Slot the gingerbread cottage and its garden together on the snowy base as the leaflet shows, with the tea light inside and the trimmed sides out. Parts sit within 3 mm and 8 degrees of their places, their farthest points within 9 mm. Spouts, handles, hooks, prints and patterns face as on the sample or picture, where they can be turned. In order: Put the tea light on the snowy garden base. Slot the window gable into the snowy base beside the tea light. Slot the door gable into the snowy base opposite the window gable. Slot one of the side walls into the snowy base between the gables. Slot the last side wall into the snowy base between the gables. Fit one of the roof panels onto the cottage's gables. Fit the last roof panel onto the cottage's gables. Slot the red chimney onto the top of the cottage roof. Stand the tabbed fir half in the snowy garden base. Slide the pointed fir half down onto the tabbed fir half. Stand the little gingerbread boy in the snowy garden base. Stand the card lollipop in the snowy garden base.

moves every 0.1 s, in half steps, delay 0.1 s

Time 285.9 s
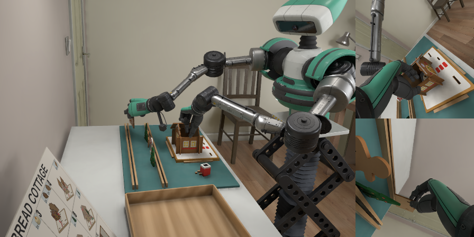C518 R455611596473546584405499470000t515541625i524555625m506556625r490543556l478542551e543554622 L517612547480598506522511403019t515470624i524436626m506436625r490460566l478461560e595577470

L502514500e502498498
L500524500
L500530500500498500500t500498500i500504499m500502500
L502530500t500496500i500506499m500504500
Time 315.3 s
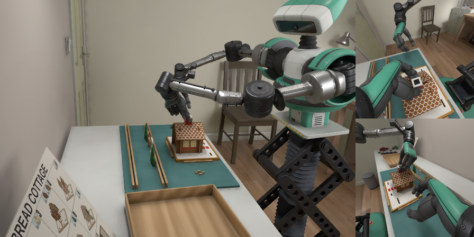C518 R512604614544579457442489420044t515517624i523576625m506576625r490540566l478540559e576546689 L514601559551586505521494402024t514474625i523435625m506435625r490457556l478458551e569562504

Lt500506500i500494500m500494500r500500503l500501503
Lt501504500r500501504
Li500496500r500502507l501502506
Ll500501503
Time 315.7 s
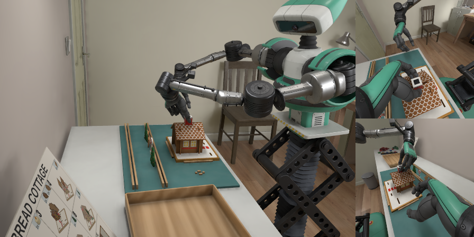C518 R512604614544579457442489420044t515517624i523576625m506576625r490540566l478540559e576546689 L514601559551586505521494402034t514478625i523429625m506429625r490458558l478459553e570562504

Lr500500503
Lr500500502l500500502
Lr500500502
L498496500
L494490499r500500502l501500502
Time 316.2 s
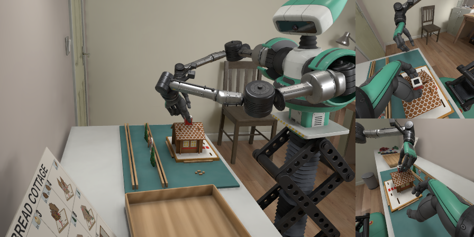C518 R512604614544579457442489420044t515517624i523576625m506576625r490540566l478540559e576546689 L514601559551586505521494402036t515479625i523428626m506428625r490459565l478461558e570562504

L488480498
L483470495498496502500
L480464488491490502500t500494500i500505500m500505500
L479464484487482506500
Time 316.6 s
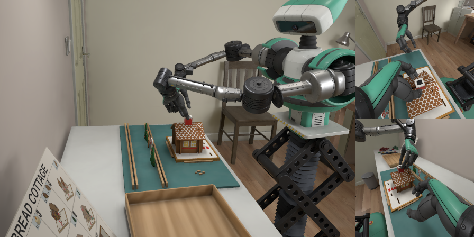C518 R512604614544579457442489420044t515517624i523576625m506576625r490540566l478540559e576546689 L512596558551586505523493403036t515479625i523428626m506428625r490459566l479461559e568560506

L478468479482476507500t500494500i500506500m500505500
L478472475480472508500t500498500i500503500e503474466
L478478475478468508500t500495498i500503499m500502499r500500499e505474462
Re500494500 L480482476478466510500t500498500i500502500m500502500r500501500
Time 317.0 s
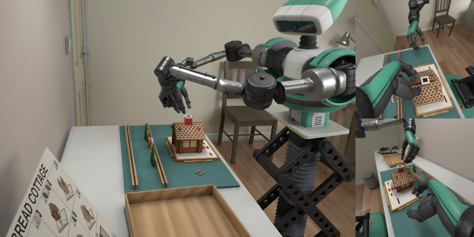C518 R512604614544579457442489420044t515517624i523576625m506576625r490540566l478540559e576546689 L507590554546589503539482410024t515473625i523434626m506433625r490459566l479461559e569555502

L480488476478466510500t500498500m500501500
L481488474478466510500t500495499i500503499m500502499r500500498l500500499
L481494474480466510500t499500500i500501500m500501500r499500500l500501500
L480496476480466510500t500501500
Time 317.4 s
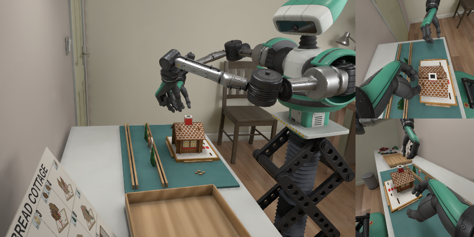C518 R512604614544579457442489420044t515517624i523576625m506576625r490540566l478540559e575545689 L503588549540591499558474423018t515469624i523436625m506435625r490460566l479461559e570551495

L480500476480466510500r500500501l500500501
L480504476482466511500
L480508476481466513500
L480512476481466513500
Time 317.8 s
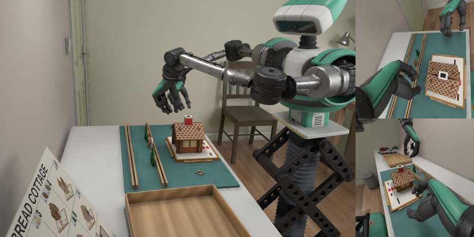C518 R512604614544579457442489420044t515517624i523576625m506576625r490540566l478540559e575545689 L499588544534594495576469443019t515470624i524436625m506436625r490460566l479461560e572548491

L480514476483464513500
L479518473483464513500
L480522476483464513500
L480524478485466515500
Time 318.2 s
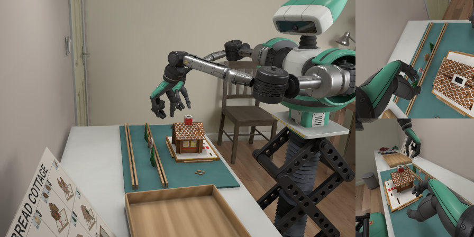C518 R512604614544579457442489420044t515517624i523576625m506576625r490540566l478540559e575545689 L494592538527596491591472471019t515470624i524436625m506436625r490460566l479461560e573547489

L480528476485464515500e503496496
L481532474487464516500e498498502
L480534476487464516500
L482540476487464514500
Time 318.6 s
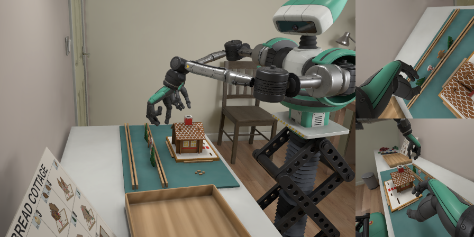C518 R512604614544579457442489420044t515517624i523576625m506576625r490540566l478540559e576545689 L489597533519597487598481497019t515470624i524436625m506436625r490460566l479461560e573546488

L482544476489464514500
L480546476489464516500
L480546478489466516500
L483542480491470515500
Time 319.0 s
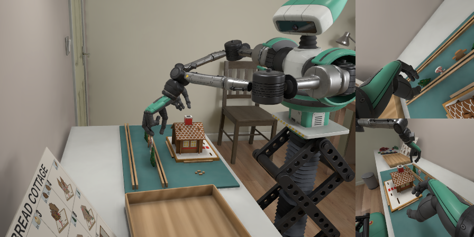C518 R512604614544579457442489420044t515517624i523576625m506576625r490540566l478540559e575545689 L485606528512598483597492523019t515470624i524436625m506436625r490460566l479461560e572549491

L487534485493476513500
L492522488494484509500
L495514493497490504500
hold
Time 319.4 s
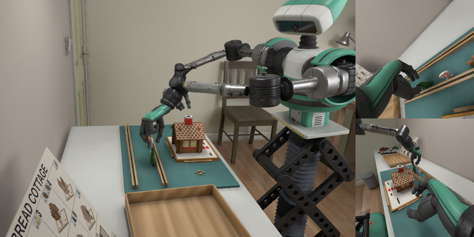C518 R512604614544579457442489420044t515517624i523576625m506576625r490540566l478540559e575545689 L482613525508598480593500537019t515470624i524436625m506436625r490460566l479461560e571553494

L500500500
hold
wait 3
L500506498
L501516496
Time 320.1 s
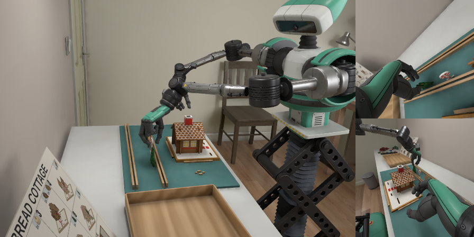C518 R512604614544579457442489420044t515517624i523576625m506576625r490540566l478540559e575545689 L482613525508598480592500538019t515470624i524436625m506436625r490460566l479461560e571553495

L503530494
L504540493500500502500e503512496
L504546491e502514498
L504544491t500498500i500503500m500502500
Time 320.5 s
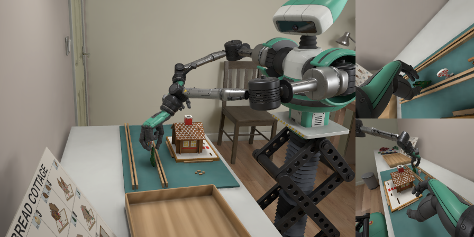C518 R512604614544579457442489420044t515517624i523576625m506576625r490540566l478540559e575545689 L483619523507598480592501538019t515470624i524436625m506436625r490460566l479461560e571555495

L504534493t500496500i500505500m500505500
L503524494i500505500
L501510496t500496500i500506500m500505500
Lt500497500i500506500m500505500
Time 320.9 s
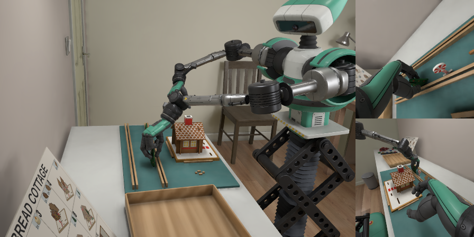C518 R512604614544579457442489420044t515517624i523576625m506576625r490540566l478540559e575545689 L483626522507598480592501538011t515467624i524441626m506440625r490460566l479461560e571558494

L500500500t500497500i500506500m500505500
Lt500497500i500506499m500505500
Lt500496500m500505500
Lt500499499i500502499m500500499
